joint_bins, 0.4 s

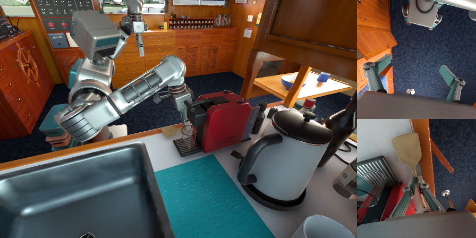R joints 13 106 33 97 -115 119 152, 545 -575 1030, 25 0 -97, -5 100 -2, 10. L joints 159 6 -77 77 -105 147 -154, 419 -7 1200, 0 0 -100, 0 100 0, 144. Torso joints 135. Camera 336 -1112 1473, 24 78 -58, 96 -28 3

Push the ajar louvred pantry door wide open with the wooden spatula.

150 150 112 144 124 161 94 0 128 128 128 128 128 128 128 255 128
